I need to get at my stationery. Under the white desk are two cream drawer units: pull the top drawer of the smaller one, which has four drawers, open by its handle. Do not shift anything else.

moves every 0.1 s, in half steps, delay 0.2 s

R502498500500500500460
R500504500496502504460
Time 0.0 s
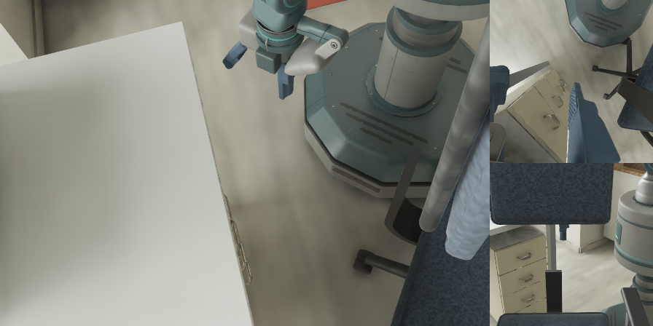C564 R497685372501600501584500446090e505526379

R496514498490506508460
R492528494482510512466
R490536486474514512500
R492540480468516508500
R494540476462518502500
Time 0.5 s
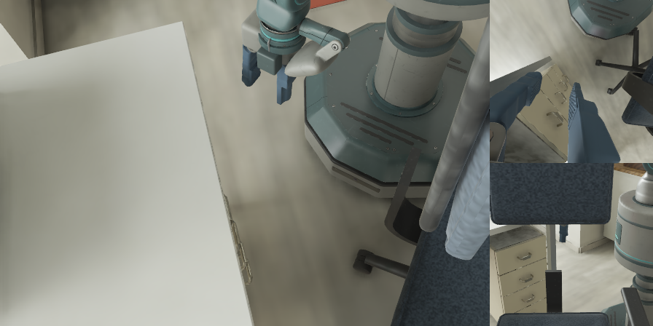C564 R495690370494599490581499441044e502531379

R498538474462518496500
R498534474462518492500
R498530472462516490500
R498528474462516486500
R498524474462516484500
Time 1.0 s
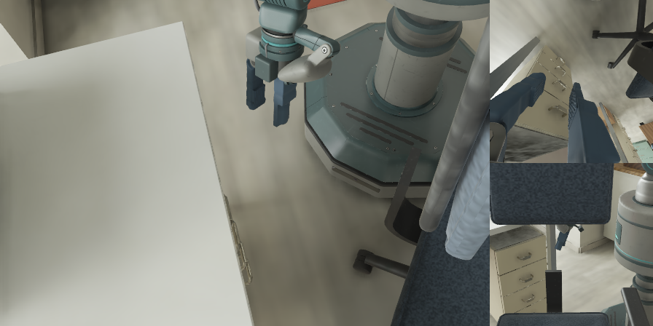C564 R494700363494592461570477433044e491546384

R494520476462514484500
R494518476464514484500
R492516478464514482500
R490514478464514480500
R486510480464512480500
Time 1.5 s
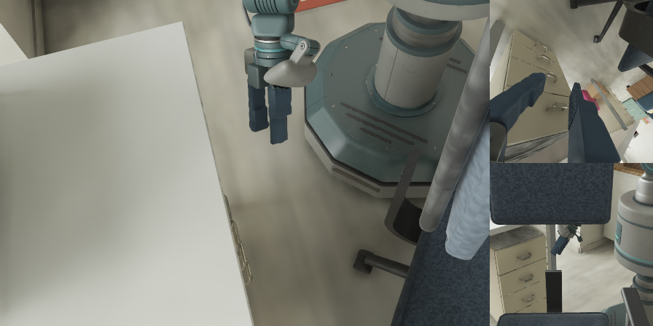C564 R493706357499576435556446436044e481562393

R484508480464512480500
R482506480464510480500
R480506480466510480500
R476504482466510480500
R476502482466510478500
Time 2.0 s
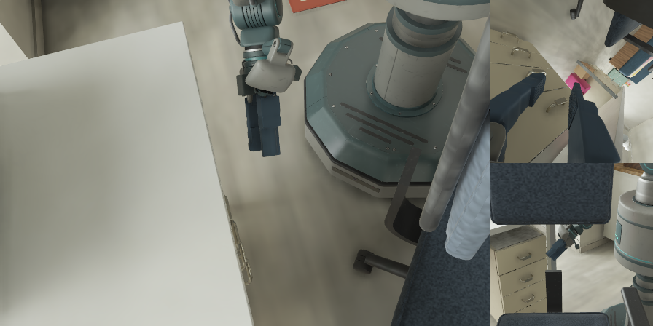C564 R488708352504553415538421452044e476580403

R474500482464510478500
R474496480464510478500
R472496482466510480500
R472496484466510480500
R472496486466510478500
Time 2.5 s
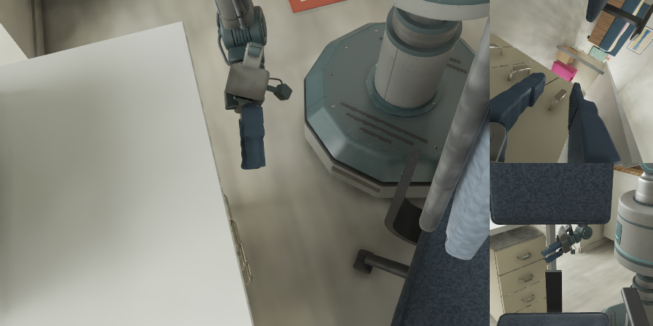C564 R482709347504525403517404476044e477598409

R476494488468508480500
R480492492472508484500
R488494494482506490500
hold
R498498500
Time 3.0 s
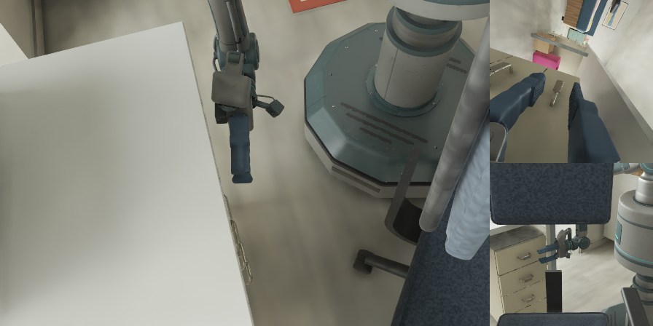C564 R476708344500501400501400499044e481613410

R500498502500500500500
hold
hold
R502496500
hold
R490502478
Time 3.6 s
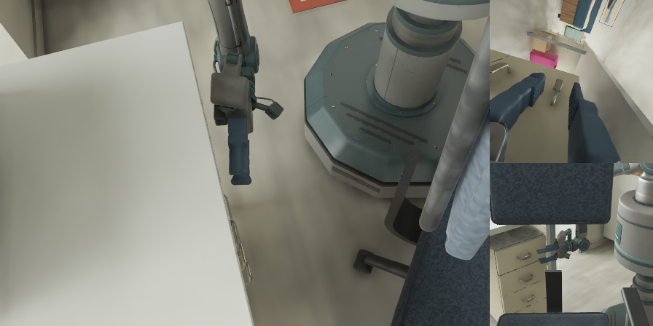C564 R475708344500500400500400500044e482614410

R474510446
R472514424
R484512422
R498508438
R502506458
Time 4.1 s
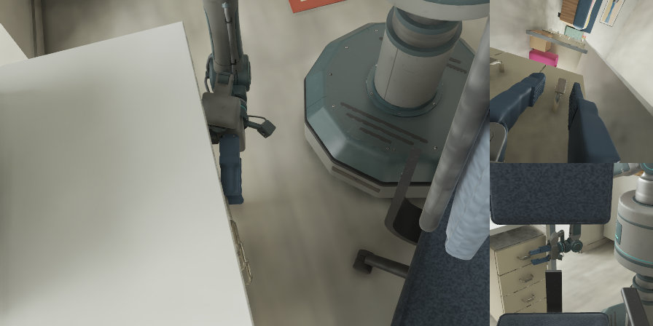C564 R471711331500500400500400500044e486618402

R502506478
hold
hold
hold
hold
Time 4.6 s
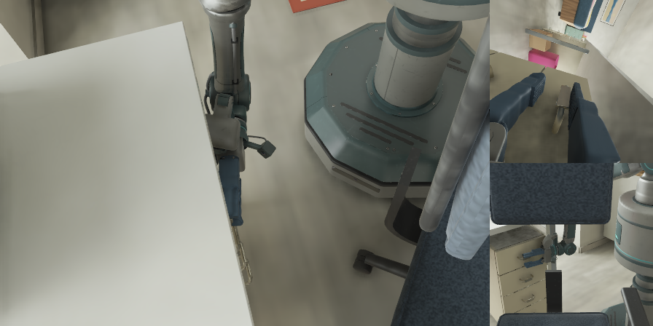C564 R471713325500500400500400500044e489619398

hold
R502496500
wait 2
R502496502500500500460
R502496502500500500460
R502496500500500500460
R502496500500500500469
R502492500
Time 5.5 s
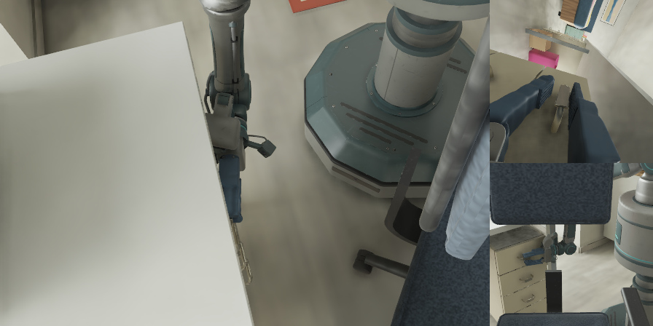C564 R471713325499501400500400499018e489619398

hold
hold
R516492504
R538494508
R570494514
R598494520
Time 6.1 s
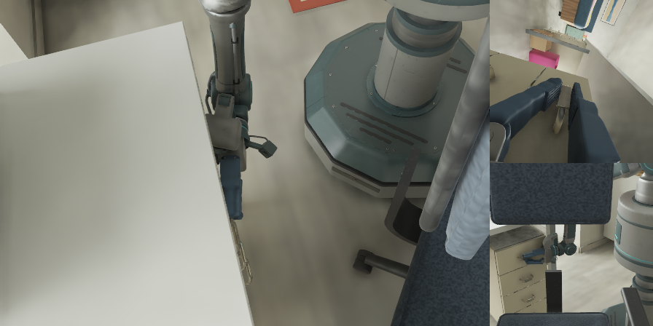C564 R473713326499500400500400500017e489619398

R610496522
R608496522
R608496522
R608496522
R608496520
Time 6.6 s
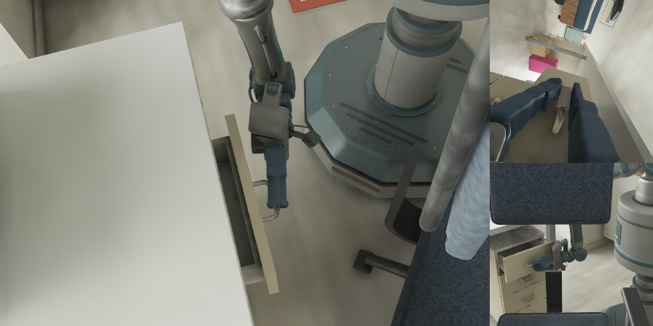C564 R497713331499500400500400500017e491618392

R610496520
R610498520
R610498520
R598498518
R580498514
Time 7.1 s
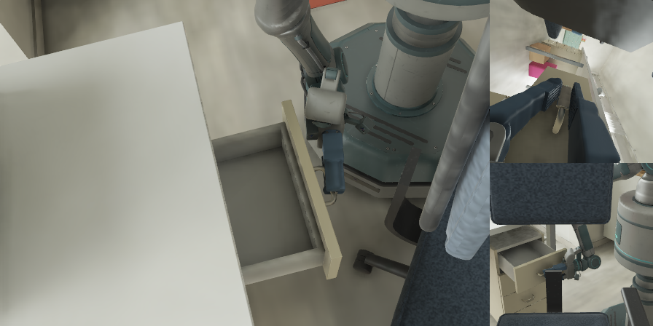C564 R522713337499500400500400500017e499623384

R552498508
hold
hold
hold
R504498498498498500527
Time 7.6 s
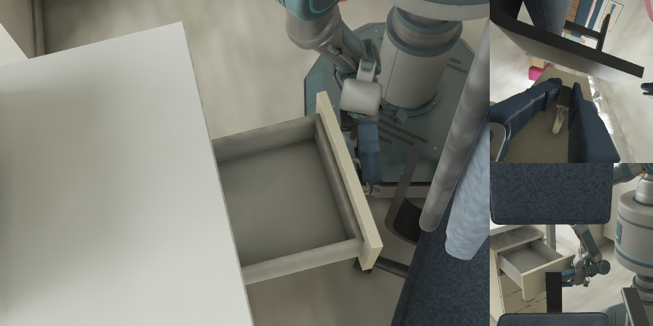C564 R533713339499500400500400500017e505626379

hold
hold
hold
hold
hold
R502498506500498500500
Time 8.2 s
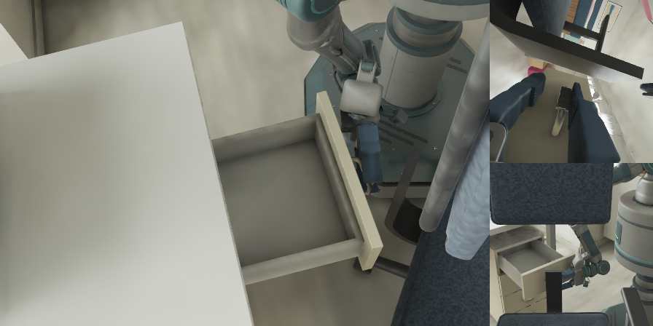C564 R533712339500500400500400500045e505626379

R508494524500488500500
R514490546500476500500
R518488568500468500500
R520490584500464500500
R518492600502464502500
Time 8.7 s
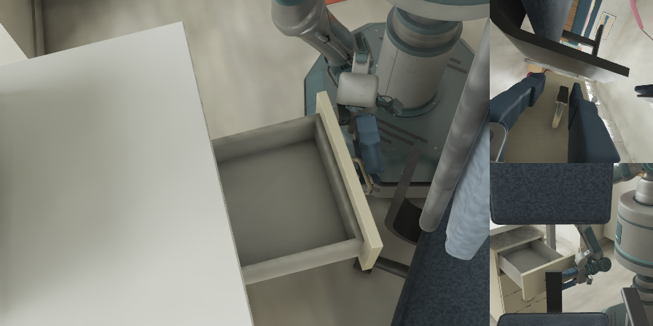C564 R536711346512500401500400500045e495625392

R516496608502464502500
R512496606500468502500
R508498592500474500500
R504498556
hold
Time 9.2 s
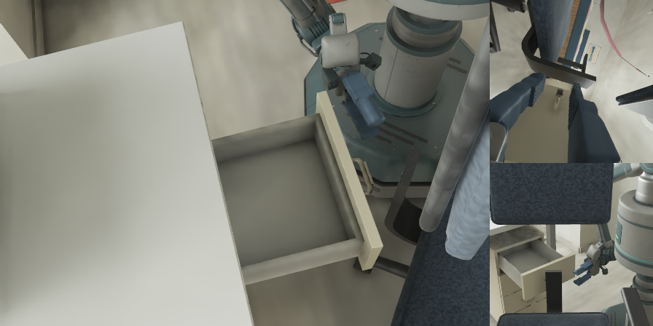C564 R539710371537500407500400500045e482621428

R504500502500496502500
hold
hold
hold
hold
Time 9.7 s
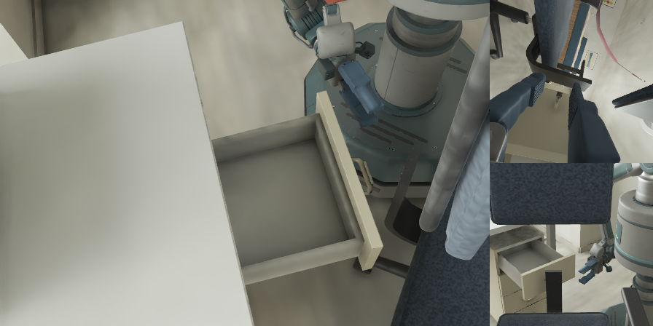C564 R539710373540500409500400500045e481621431

hold
hold
hold
hold
hold
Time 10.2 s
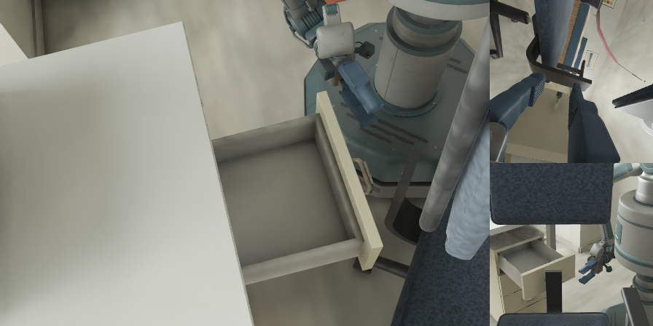C564 R539710373540500409500400500045e481621431

hold
hold
hold
hold
hold
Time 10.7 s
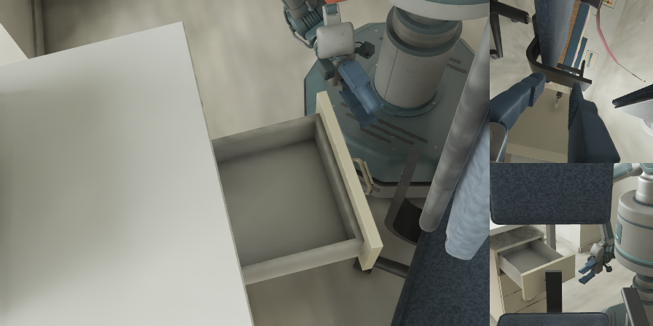C564 R539710373540500409500400500045e481621431

done
